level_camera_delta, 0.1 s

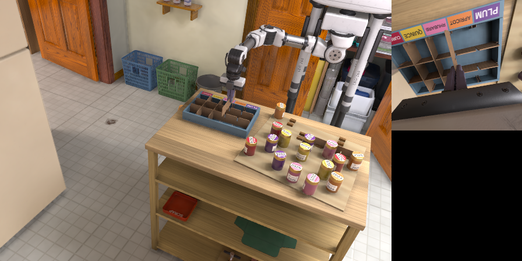R 216 822 1349, 1 100 0, 91 -1 -42, 1. Base. Camera 1783, 4 60 80, 100 -6 0

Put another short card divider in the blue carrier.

R500503499500500501499
